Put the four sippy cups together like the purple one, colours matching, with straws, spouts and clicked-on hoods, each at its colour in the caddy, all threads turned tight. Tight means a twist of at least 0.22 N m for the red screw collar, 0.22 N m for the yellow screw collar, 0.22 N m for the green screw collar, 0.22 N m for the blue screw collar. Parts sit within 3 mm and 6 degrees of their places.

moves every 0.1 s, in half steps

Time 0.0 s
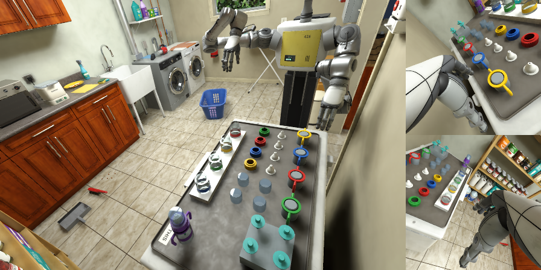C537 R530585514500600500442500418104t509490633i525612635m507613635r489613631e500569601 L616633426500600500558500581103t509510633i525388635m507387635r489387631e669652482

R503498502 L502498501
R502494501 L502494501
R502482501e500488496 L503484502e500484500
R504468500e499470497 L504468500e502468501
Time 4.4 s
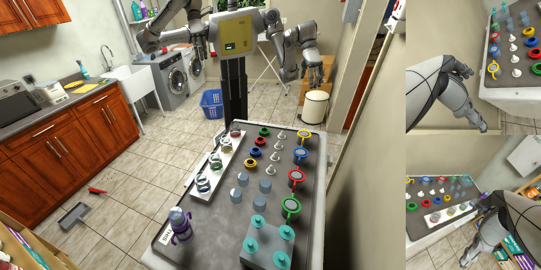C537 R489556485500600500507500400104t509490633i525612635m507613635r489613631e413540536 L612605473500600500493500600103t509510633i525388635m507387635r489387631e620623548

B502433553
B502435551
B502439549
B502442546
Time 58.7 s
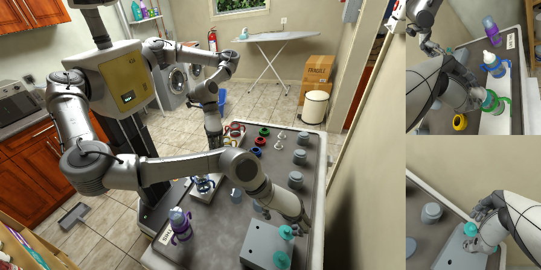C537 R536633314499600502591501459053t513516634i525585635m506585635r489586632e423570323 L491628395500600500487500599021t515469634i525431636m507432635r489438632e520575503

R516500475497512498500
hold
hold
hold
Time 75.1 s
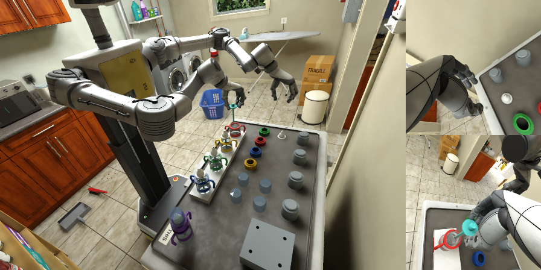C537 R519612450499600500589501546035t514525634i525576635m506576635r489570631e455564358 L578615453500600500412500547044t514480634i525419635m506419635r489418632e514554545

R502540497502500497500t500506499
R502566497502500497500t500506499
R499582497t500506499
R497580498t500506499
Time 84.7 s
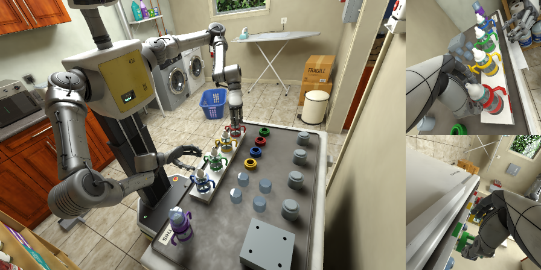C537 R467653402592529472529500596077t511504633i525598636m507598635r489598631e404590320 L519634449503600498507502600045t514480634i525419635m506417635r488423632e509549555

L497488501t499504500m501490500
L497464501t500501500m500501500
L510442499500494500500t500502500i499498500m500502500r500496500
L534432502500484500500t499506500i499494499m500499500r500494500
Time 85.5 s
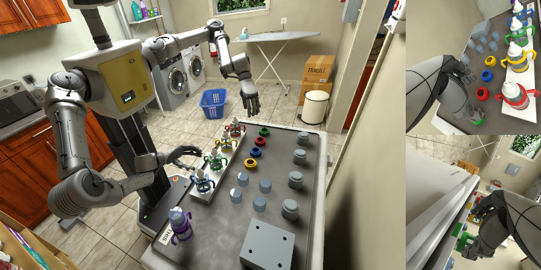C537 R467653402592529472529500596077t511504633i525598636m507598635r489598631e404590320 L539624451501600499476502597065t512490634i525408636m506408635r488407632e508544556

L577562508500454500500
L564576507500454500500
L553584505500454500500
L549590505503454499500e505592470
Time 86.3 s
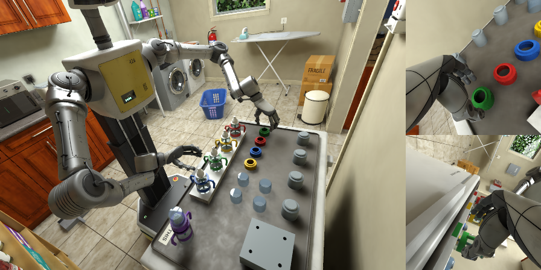C537 R467653402592529472529500596077t511504633i525598636m507598635r489598631e404590320 L559652452499600500428500570065t512490634i525408636m506408635r488407632e509572549

L499504502
hold
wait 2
L497498501
R500498507500498500500 L497498512500498500500 B501498498
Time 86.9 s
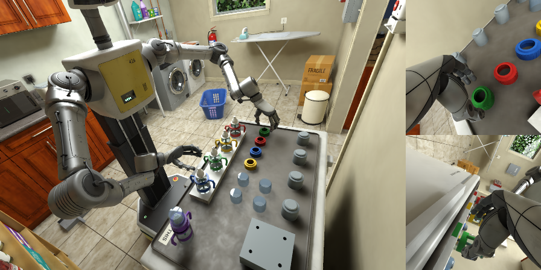C537 R467653402592529472529500596077t511504633i525598636m507598635r489598631e404590320 L559652453500600500428500570065t512490634i525408636m506408635r488407632e509573549

R505498519500496500500 L498498529 B502495493
R507500530500496500500 L500498545500496500500 B504492489
R510500537500494500500 L500496554500494500500 B505490486
R511500542500494500500e533512523 L499496563502492501500 B506489484
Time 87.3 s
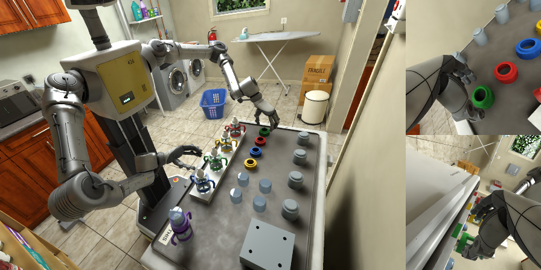C537 R467654403592529472529500596077t511504633i525598636m507598635r489598631e403592319 L559652453500600500428500570065t512490634i525408636m506408635r488407632e508571548

R511498542500494500500 L500498564502494501500 B505488483
R508498540500494500500 L499498558500494500500 B505489485
R504498531500494500500 L498498546 B504492489
R503498518 L498498529 B503495493
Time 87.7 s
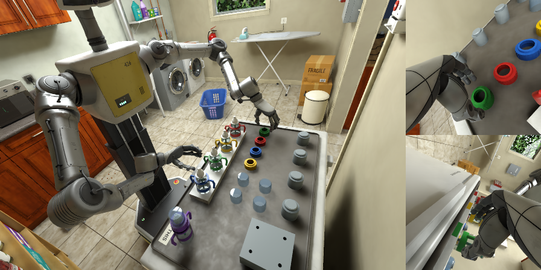C537 R467654402592529472529500596077t511504633i525598636m507598635r489598631e402595318 L559652452500600500428500570065t512490634i525408636m506408635r488407632e507567545

R501498510 L500500512500498500500
L500500504
hold
R498498499 L497496501
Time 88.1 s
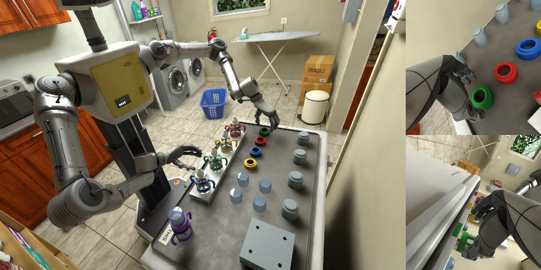C537 R467653402592529472529500596077t511504633i525598636m507598635r489598631e401595317 L559652453500600500428500569065t512490634i525408636m506408635r488407632e507567545

hold
hold
hold
hold
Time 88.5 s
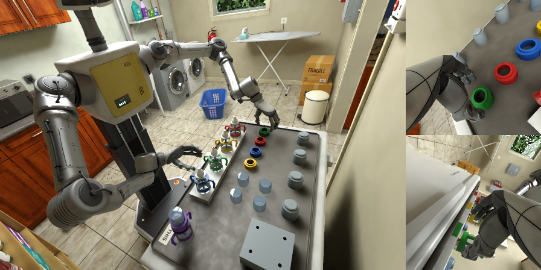C537 R467653402592529472529500596077t511504633i525598636m507598635r489598631e401595317 L559652452500600500428500569065t512490634i525408636m506408635r488407632e507567545

L498510499
L497524498
L497532498
L497528498t501497500i500501499m500501500r500502500
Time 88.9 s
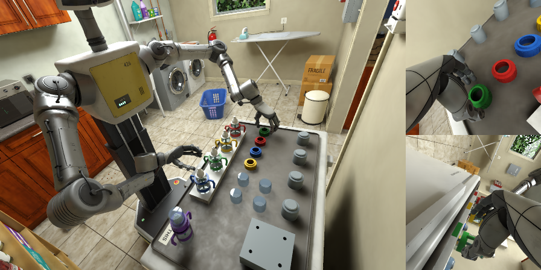C537 R467653402592529472529500596077t511504633i525598636m507598635r489598631e401595317 L559657452500600500428500569065t512490634i525408636m506408635r488407632e507570544

L497520501t501493500i500504499m500505500r500505500
L496510500t502490500i500507500m500508500r500508500
Lt502489500i500509500m500510500r500510500
L498498499t501492500i500511500m500511500r500511500
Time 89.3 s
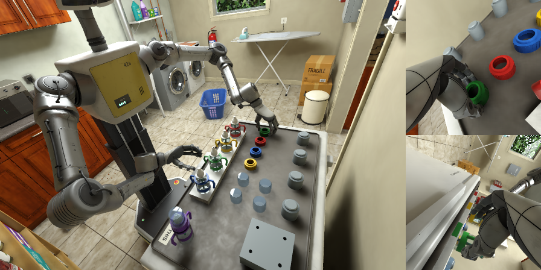C537 R467653402592529472529500596077t511504633i525598636m507598635r489598631e401595317 L559660452500600500428500569049t513481634i525415635m506415635r488415632e507573543

Lt500498500i500502500m500499500r500504500
Lt501488498i499504499m500500499
Lt502478496i499508499m500502499
L497494501t501479496i499511499m500505499
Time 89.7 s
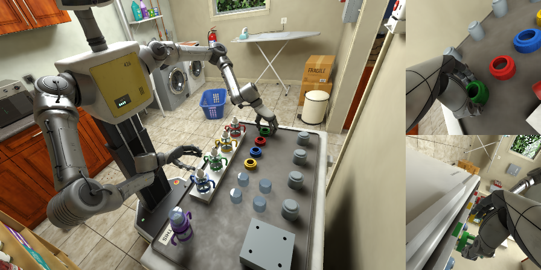C537 R467653402592529472529500596077t511504633i525598636m507598635r489598631e401595317 L559660452500600500428500569047t514479634i525415635m506415635r488419632e507573543

L496470500t501479495i499515498m500509498r500501500
L493442496t501480495i498517497m500510498r500503500
L481416486500494500500t501479495
L466406474500486500500t501479495i498515497
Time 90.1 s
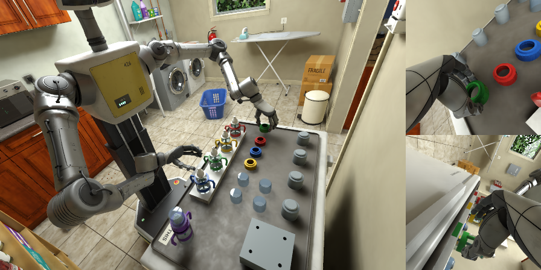C537 R467653402592529472529500596077t511504633i525598636m507598635r489598631e401595317 L558650451500600500427500568046t514479634i526416635m506417635r488422632e507567545

L450410459500478500500t501478495
L435422445500474500500t501478495e518494476
L426436437500472500500t501478495e524510461
L422448433502472501500t501478495i498514498m500508499e530526444
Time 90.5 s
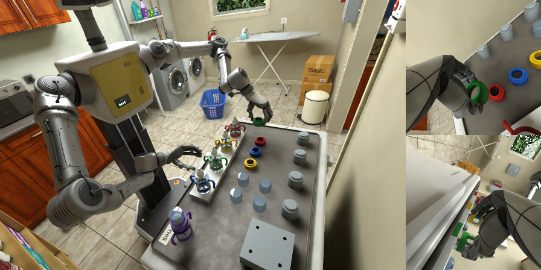C537 R467653402592529472529500596077t511504633i525598636m507598635r489598631e401595317 L546633441500600499416501554046t514479634i526417635m506417635r488422632e510565542

L418454430502472501500t501478495e534536427
L417454429502472501500t501478495e536540412
L414458430500472500500t501478495e534544399
L413466427500472500500t501478495e532548381
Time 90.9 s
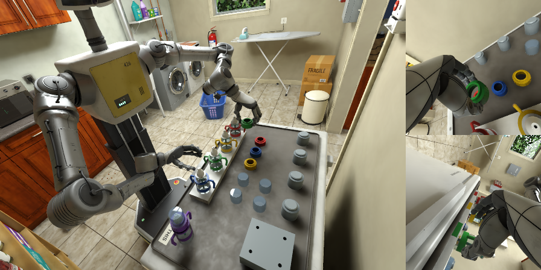C537 R467654402591529472529500596077t511504633i525598636m507598635r489598631e401595317 L529624427500600499406500535046t514479634i525416635m506417636r488422632e516572526

L412476426502472501500t501478495e525550365
L411486424502472501500t501478495e518546353
L409494422502472501500t501478495m501508498e515522347
L408498421502472501500t501478495e518476342
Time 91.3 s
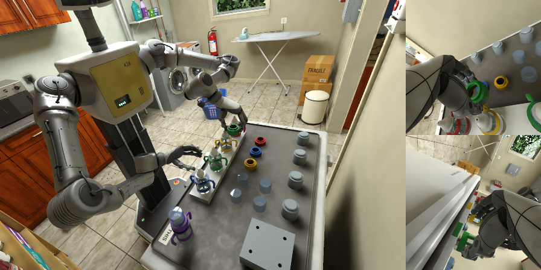C537 R467654402591529472529500596077t511504633i525598636m507598635r489598631e401595317 L511621412500600499401500515046t514479634i525416635m506417636r488422632e520581497

L407498423502472501500t501478495e520420336
L412496429502472501500t501478495m500508498e510396339
L428496441502476501500t501478495e495414365
L445496456502482501500t501478495e487438400
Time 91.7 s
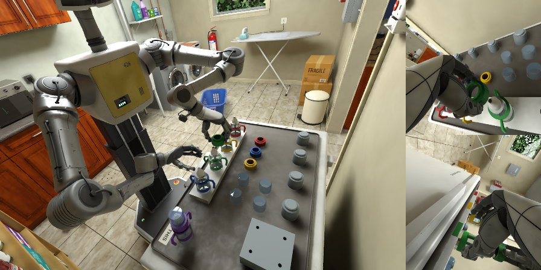C537 R467654402592529472529500596077t511504633i525598636m507598635r489598631e401596317 L495621399501600500400501498046t514479634i525416635m506417636r488422632e522564465

L469498478502490501500t501478495e491468447
L489498495t501478495e498488485
L499498502499500502500t501478495
Lt501478495
